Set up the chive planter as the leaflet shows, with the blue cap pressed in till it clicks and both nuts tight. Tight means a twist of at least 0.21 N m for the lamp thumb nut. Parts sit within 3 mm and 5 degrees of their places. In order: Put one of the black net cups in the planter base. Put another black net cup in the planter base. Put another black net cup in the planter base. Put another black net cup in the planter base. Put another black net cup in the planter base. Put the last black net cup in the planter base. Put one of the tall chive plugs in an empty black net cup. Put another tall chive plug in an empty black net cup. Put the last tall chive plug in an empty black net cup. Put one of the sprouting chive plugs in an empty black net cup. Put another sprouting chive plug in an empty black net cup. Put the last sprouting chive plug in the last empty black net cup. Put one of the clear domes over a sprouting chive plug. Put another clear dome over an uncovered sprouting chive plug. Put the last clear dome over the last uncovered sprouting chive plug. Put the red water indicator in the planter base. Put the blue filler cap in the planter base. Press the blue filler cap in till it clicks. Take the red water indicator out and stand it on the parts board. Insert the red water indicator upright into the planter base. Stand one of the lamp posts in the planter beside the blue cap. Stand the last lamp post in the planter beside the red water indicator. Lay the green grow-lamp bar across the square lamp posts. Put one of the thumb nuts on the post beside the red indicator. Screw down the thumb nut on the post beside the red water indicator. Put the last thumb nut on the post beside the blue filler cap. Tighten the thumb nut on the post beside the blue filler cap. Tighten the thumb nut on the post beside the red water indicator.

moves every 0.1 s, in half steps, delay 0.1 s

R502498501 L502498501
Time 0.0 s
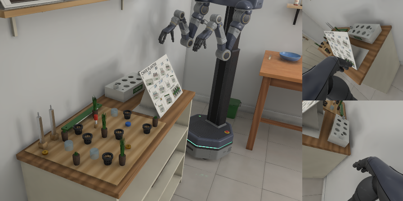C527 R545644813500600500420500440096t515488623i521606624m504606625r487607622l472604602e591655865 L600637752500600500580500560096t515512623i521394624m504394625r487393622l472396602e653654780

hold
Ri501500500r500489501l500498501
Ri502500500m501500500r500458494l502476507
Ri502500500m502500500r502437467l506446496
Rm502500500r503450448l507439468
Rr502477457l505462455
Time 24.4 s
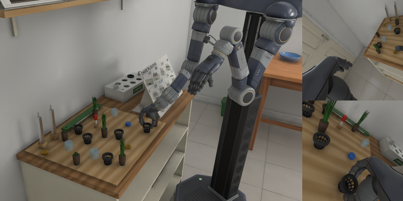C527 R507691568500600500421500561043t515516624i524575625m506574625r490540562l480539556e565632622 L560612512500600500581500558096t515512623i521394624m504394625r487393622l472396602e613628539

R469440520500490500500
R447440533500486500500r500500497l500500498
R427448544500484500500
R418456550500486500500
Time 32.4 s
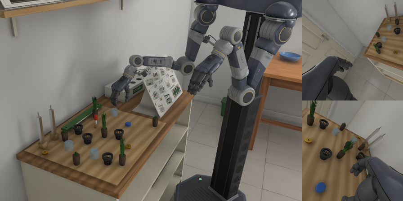C527 R471672582500600501429500430059t515510624i523583625m506584625r490540566l479539560e558631634 L560612512500600500581500558096t515512623i521394624m504394625r487393622l472396602e613628539

R505518396498488499500
R507524397497488500500
R506530401499488502500
R506538419499488502500
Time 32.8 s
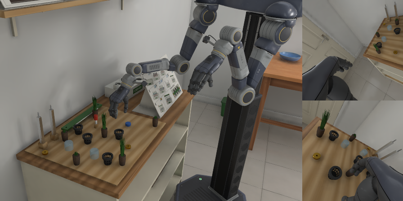C527 R472678559500600501436501423059t515510624i523583625m506584625r490540566l479539560e548627628 L560612512500600500581500558096t515512623i521394624m504394625r487393622l472396602e613628539

R505540445499492502500
R504526473499496502500
R502508494
hold
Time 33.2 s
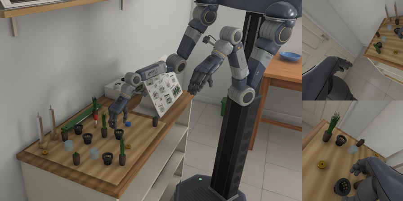C527 R472684551500600500439500421059t515510624i523583625m506584625r490540566l479539560e545625624 L560612512500600500581500558096t515512623i521394624m504394625r487393622l472396602e613628539

hold
hold
hold
hold
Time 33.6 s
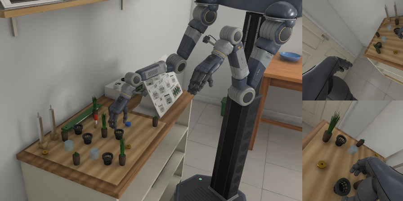C527 R472684551500600500439500421059t515510624i523583625m506584625r490540566l479539560e545625624 L560612512500600500581500558096t515512623i521394624m504394625r487393622l472396602e613628539

hold
R500498503
hold
hold
hold
